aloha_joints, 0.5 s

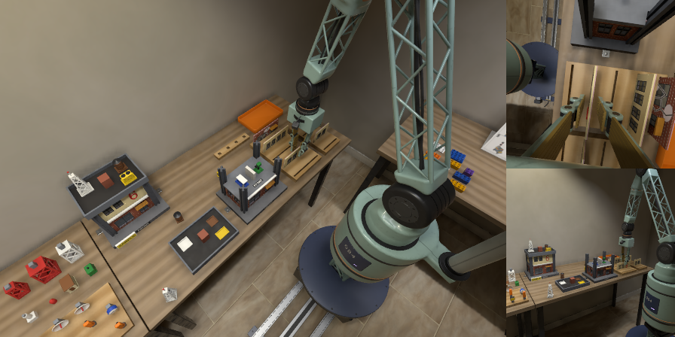R joints 88 27 141 0 12 81, 45 -476 64, 0 0 -100, 19 -98 0, 31. Torso joints 30. Base. Camera 640 36 930, -33 -49 -80, -83 55 1
[1.539, 0.471, 2.460, -0.006, 0.212, 1.420, 0.18, 0.030, 0.000, 0.000, 0.000]

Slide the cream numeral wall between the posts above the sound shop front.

[1.539, 0.470, 2.460, -0.006, 0.213, 1.419, 0.00, 0.030, 0.000, 0.000, 0.000]
